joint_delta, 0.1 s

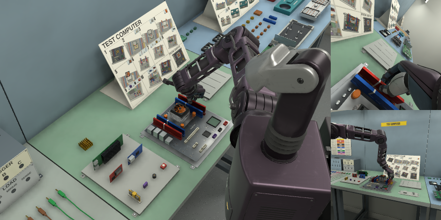R joints 13 89 -63 88 55 -65 141, 222 -597 49, 1 0 -100, -51 -86 0, 2, tips 13 32 105, 20 47 105, 6 47 106, -8 34 48, -18 34 44. Torso joints 797. Base. Camera 218 425 1043, 7 -69 -72, -99 -11 0

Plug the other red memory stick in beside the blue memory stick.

R496495496501489506516498t504533482i497485493m498483490r500501500l500500500 B500500500
